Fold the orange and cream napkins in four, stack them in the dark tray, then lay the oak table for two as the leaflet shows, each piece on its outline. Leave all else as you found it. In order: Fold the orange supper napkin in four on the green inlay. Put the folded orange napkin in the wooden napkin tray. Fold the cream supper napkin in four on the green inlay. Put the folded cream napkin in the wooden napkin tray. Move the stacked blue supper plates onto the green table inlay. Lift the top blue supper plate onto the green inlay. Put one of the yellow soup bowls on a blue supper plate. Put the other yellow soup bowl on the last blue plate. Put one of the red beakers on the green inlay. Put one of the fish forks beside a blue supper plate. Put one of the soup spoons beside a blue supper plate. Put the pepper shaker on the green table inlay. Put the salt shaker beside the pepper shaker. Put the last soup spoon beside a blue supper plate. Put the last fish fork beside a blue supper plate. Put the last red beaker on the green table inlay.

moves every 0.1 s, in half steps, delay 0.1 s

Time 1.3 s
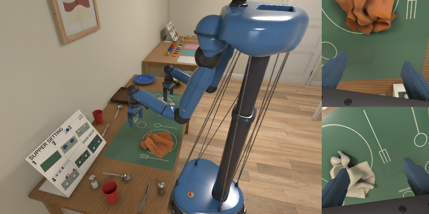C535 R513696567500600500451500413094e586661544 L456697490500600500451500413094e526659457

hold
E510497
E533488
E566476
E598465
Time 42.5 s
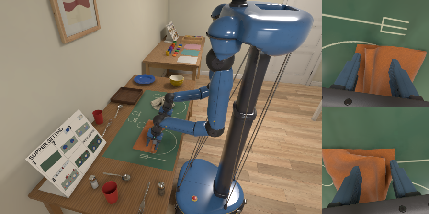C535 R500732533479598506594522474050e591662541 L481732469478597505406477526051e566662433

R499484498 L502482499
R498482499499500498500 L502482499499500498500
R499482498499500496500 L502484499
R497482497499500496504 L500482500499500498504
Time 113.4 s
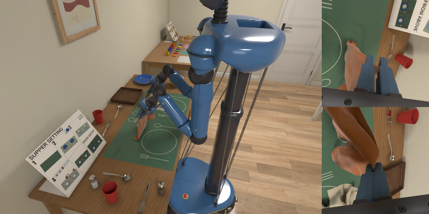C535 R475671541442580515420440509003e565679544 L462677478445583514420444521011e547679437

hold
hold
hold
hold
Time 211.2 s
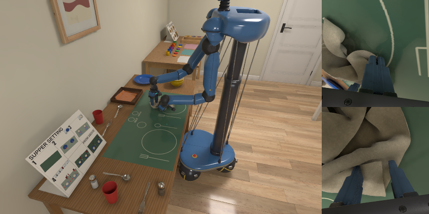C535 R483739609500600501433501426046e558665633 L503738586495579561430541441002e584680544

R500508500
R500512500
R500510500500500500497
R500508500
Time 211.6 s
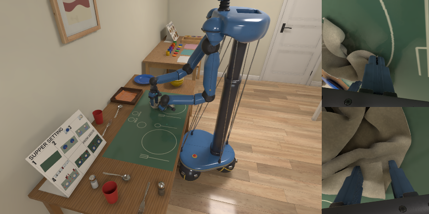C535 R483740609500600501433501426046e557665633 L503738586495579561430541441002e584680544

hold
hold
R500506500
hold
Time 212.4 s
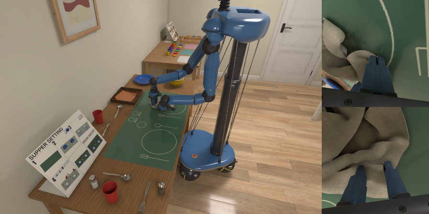C535 R483740609500600501433501426033e557665633 L503738586495579561430541441002e584680544

R500506500500500500500
hold
hold
hold
hold
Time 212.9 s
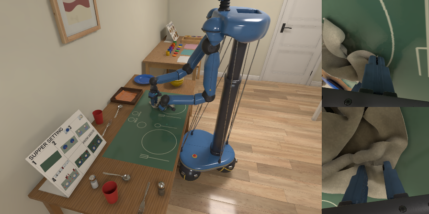C535 R483740609500600501433501426028e557665633 L503738586495579561430541441002e584680544

R502504499500500500490
R502504499500500500490
R500506500500500500495
hold
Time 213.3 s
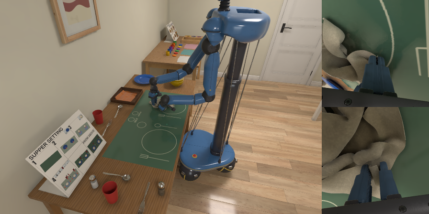C535 R483740609500600501433501426018e557665633 L503738586495579561430541441002e584680544

hold
hold
R501506502500500500493
R502506501500500500493
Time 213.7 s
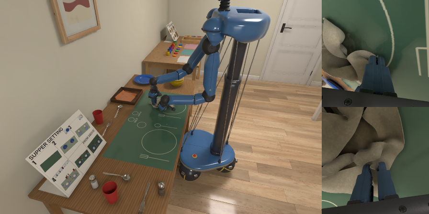C535 R483740609500600501433501426011e557665633 L503738586495579561430541441002e584680544

R502506499500500500495
R500506500500500500495
R502506499500500500495
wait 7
R501500502500498500500 L498498501499502502500
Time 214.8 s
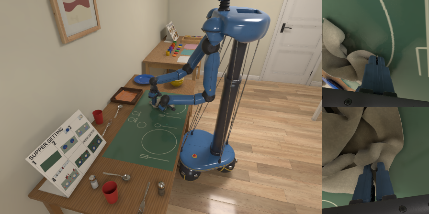C535 R483740609500600501433501426010e557665633 L503738586495579561430541441002e584680544

R499490504498494501500 L498494499495504505500
R497472505498486501500 L495488497490504509500
R498458507500482500500 L495484497487506512500
R498456509500480500500 L496482499485508513500
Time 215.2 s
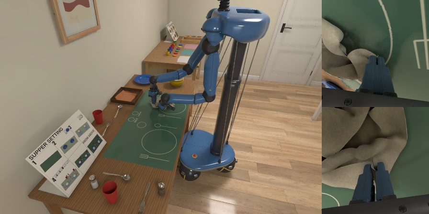C535 R482736610500600500439500421010e558666633 L502736586492582557427534441002e585680543

R498460509500478500500 L493484498485508515500
R501470510500478500500 L493486498485510513500
R501478510502476499500 L495486497488510510500
R501480510502474501500 L494484500490512507500
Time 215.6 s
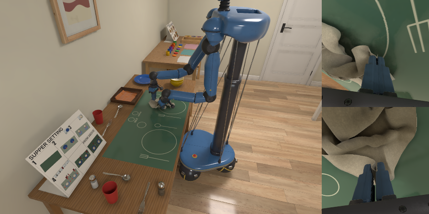C535 R483728612500600500453500412010e559667635 L501733586488587548420520444002e586679542

R503480510503472503500 L494484500490514507500
R503482512505472503500 L494484500490514507500
R504484513504472501500 L495484497491512507500
R504484513502472501500 L493484498491512507500
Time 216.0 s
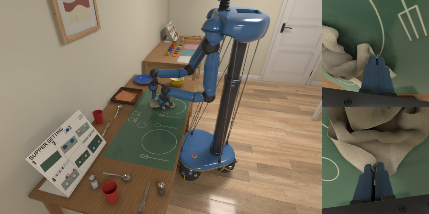C535 R483724615497600502473502404008e561668635 L499729585488590542414511451002e585680542

R502484514503472503500 L494486500489514505500
R504484513505474503500 L494486500489514505500
R504486513504474501500 L493486498491512507500
R504486515502472501500 L493486498491512507500
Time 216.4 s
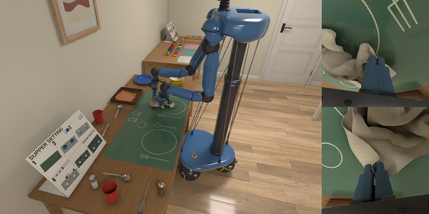C535 R484721617495600504492504400008e563669636 L498726585488592537409505458002e582680543

R504486515503472503500 L493486498490514507500
R504488515505474503500 L493486498490514507500
R504490515504474501500 L494486500489512505500
R505490517502472501500 L493486498490512507500
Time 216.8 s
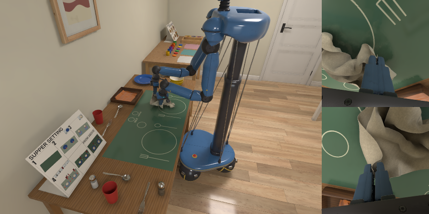C535 R485718621492600505516507401008e566670638 L496723584486594531405496468002e580680543

R507490517503472503500 L493486498491514507500
R507490517503472503500 L493488498491514507500
R507492519503472503500 L491488498490514507500
R507494519505474503500 L491488498489512505500
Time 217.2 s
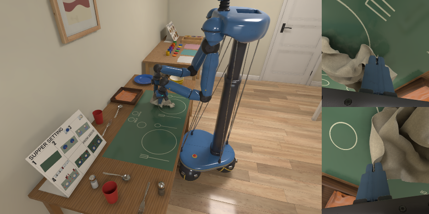C535 R486716625489599505537509407002e569672639 L495720584484595525403489479002e578680544

R507496519504474501500 L493488498491512505500
R507494519502472501500 L493488498491514507500
R509494518503472503500 L491488498490514507500
R510498520503474503500 L491490498490512507500
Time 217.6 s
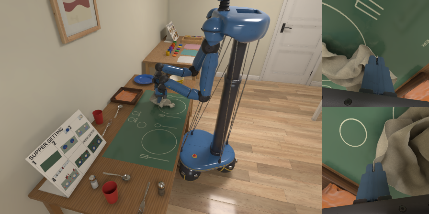C535 R488714629486599505555512418002e572674641 L493718583482596520402484490002e576680544

R509498518502476501500 L493492498491512507500
R508498512502482501500 L496494499495508504500
R505500509502488501500 L496496499497504503500
hold
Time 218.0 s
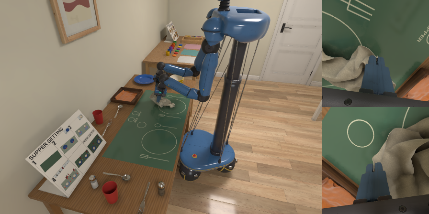C535 R489714632484599505567514427002e575675643 L491716583480597516402480498002e575680545

L500500500498502501500
hold
hold
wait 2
R501492504502496501500 L498492499501502502500
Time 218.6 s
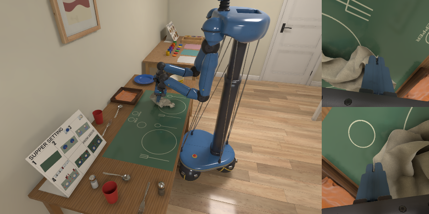C535 R490714633483599505569515429002e576675643 L491716583479597515402479500002e575680545

R502484508505492503500 L494482500499504504500
R503472512505486505500 L488470501498506507500
R505462517509480508500 L484458502496508509500
R505458519513476509500 L480452504497510511500
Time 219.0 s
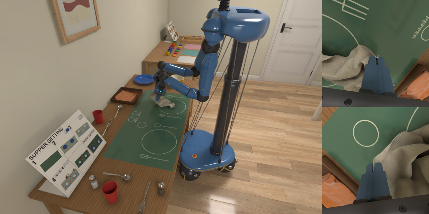C535 R490711634481598507573519434002e577675643 L490712583477596515403476502002e574680545

R505456519513476509500 L478452504497512511500
R505454519513476509500 L476452503497512511500
R505456519513476509500 L474452505495512512500
R505458517513476509500 L474454505495512512500
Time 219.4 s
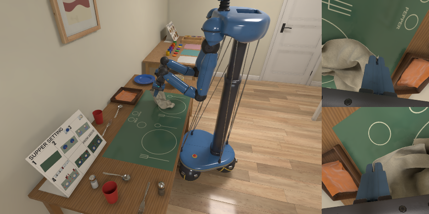C535 R491701639472595511582530451002e580676644 L485702584470594515406468511002e569680547

R505458517513476509500 L473454508497510511500
R504456515512476507500 L473456506497510511500
R506458515510480507500 L471456508495512512500
R506458515505494511500 L469456509496514514500
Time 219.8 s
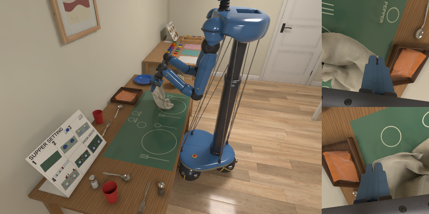C535 R492691643464592514587539470002e582677645 L479691585463592515410460520002e563679550

R506458515499510513500 L470456511496516514500
R506458515496518514500 L469456515496518514500
R506460513496518514500 L470458519496518514500
R506460513496518514500 L469458521496518514500
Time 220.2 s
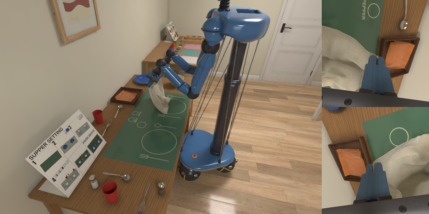C535 R494682646456588516582547468002e583677645 L472682588455588517418453532002e557678553

R506458513496518514500 L467458524496518514500
R506460515496516514500 L466460526496516516500
R508460512496516514500 L467460530496516516500
R510460512496518514500 L466458533496518514500
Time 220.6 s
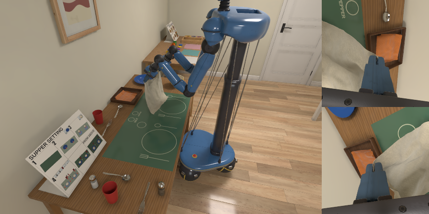C535 R495673649449584520571554456002e584677645 L464673593449583520429446544002e550675556

R508460512496518514500 L466460533496518514500
R508462512496518514500 L464462535496518514500
R507462510496518514500 L463462538496518514500
R509462510496516514500 L465464537496516514500
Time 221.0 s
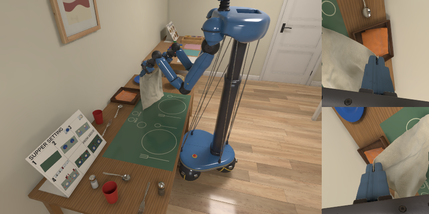C535 R497664652443579524558559444002e583677645 L456664601443579524442441556002e542672561

R509466510496514514500 L468466534496514514500
R506476507496512509500 L476474526497512511500
R503484503499508504500 L484484517500508506500
R502492501 L492492509
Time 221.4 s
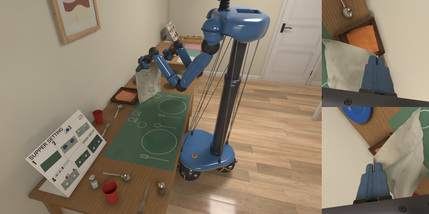C535 R498657654439574528546562436002e582677645 L449657608439574528454438563002e536669565

hold
hold
hold
hold
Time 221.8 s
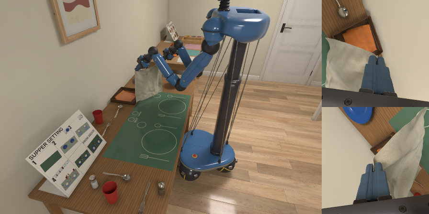C535 R499656654439573529545563436002e582677644 L448656609439573529455437564002e535668565

hold
hold
hold
hold
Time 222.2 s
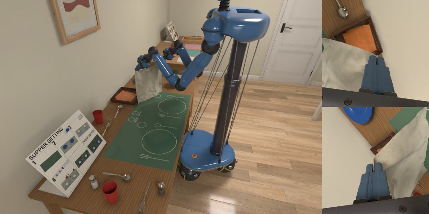C535 R499656654439574529545563436002e582677644 L448656609439573529455437564002e535668565

hold
hold
hold
hold
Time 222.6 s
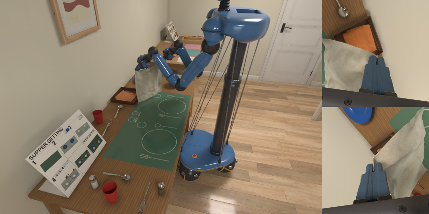C535 R499656654439574529545563436002e582677644 L448656609439573529455437564002e535668565

hold
hold
hold
hold
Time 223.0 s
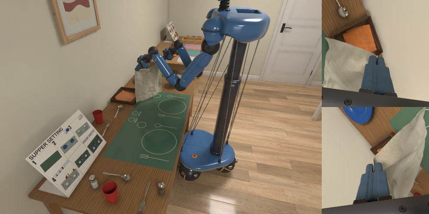C535 R499656654439574529545563436002e582677644 L448656609439573529455437564002e535668565

hold
hold
hold
hold
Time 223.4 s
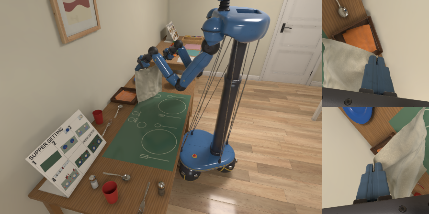C535 R499656654439574529545563436002e582677644 L448656609439573529455437564002e535668565

hold
hold
hold
hold
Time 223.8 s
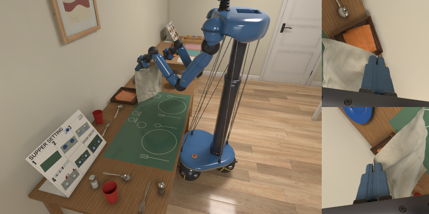C535 R499656654439574529545563436002e582677644 L448656609439573529455437564002e535668565

hold
hold
hold
hold
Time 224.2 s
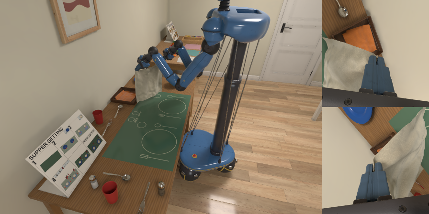C535 R499656654439574529545563436002e582677644 L448656609439573529455437564002e535668565

R503504503 L502504499
R508510506498500499500 L502512499498502499500
R515520508497502497500 L504520499497502497500
R520526511497502497500 L506526498496500495500
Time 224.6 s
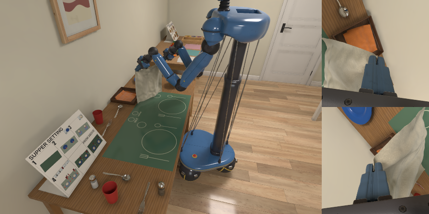C535 R499657655439574529545562436002e583677645 L448657609439574529456438565002e536668565

R522528504498500494500 L509528495496500495500
R522526496498500494500 L512526492498500494500
R523524485498500494500 L516524483498500494500
R525522478498502494500 L520522476498500494500
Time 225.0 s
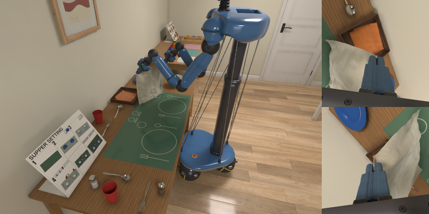C535 R504663655442577528547559434002e589679646 L450663608443577528453441566002e538670564

R526522474500502494500 L522520469499500496500
R527520470500500494500 L526520466499500496500
R527520470498500494500 L526520466498500494500
R525520472498502494500 L524522468498500494500
